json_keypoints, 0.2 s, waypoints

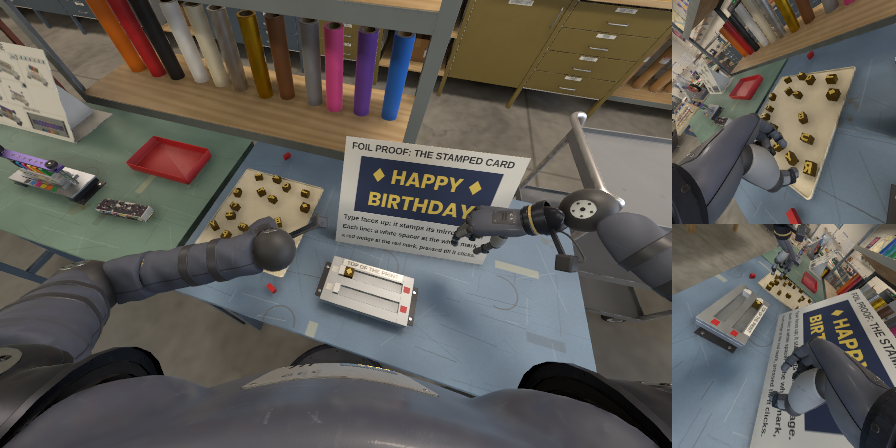R 400 -301 133, 1 5 -100, 34 94 5, 21, tips 15 22 125, 15 72 126, 7 43 74, -10 40 66, -21 39 59. L 410 165 92, 5 3 -100, -83 -56 -5, 21, tips 15 -22 125, 15 -72 125, 6 -44 74, -10 -40 66, -22 -39 59. Base. Camera 119 2 676, 52 2 -85, 3 -100 0
{"right": {"points": [398.8, -306.9, 252.7, 392.9, -320.1, 131.9, 407.1, -281.6, 133.9], "thumb": [15.3, 21.9, 124.6], "index": [14.9, 72.3, 125.5], "middle": [6.6, 43.4, 73.7], "ring": [-9.7, 40.0, 66.2], "little": [-21.3, 39.4, 59.1]}, "left": {"points": [404.2, 161.4, 212.3, 392.7, 153.4, 91.3, 426.6, 176.4, 93.5], "thumb": [15.3, -21.8, 124.7], "index": [15.4, -71.7, 124.9], "middle": [6.1, -43.9, 74.3], "ring": [-9.8, -39.9, 65.8], "little": [-21.6, -38.8, 59.4]}, "base": [0.0, 0.0, 0.000]}

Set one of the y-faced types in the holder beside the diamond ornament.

{"right": {"points": [398.9, -306.7, 252.9, 393.0, -320.0, 132.0, 407.1, -281.4, 134.1], "thumb": [15.3, 22.1, 124.6], "index": [14.8, 72.0, 125.5], "middle": [6.5, 43.5, 73.9], "ring": [-9.8, 40.1, 66.4], "little": [-21.3, 39.7, 59.1]}, "left": {"points": [412.8, 196.9, 198.1, 402.7, 186.8, 77.2, 432.3, 215.6, 79.4], "thumb": [15.5, -22.0, 124.7], "index": [15.2, -71.9, 124.7], "middle": [6.1, -44.0, 74.5], "ring": [-9.9, -40.0, 65.5], "little": [-20.5, -38.9, 59.5]}}
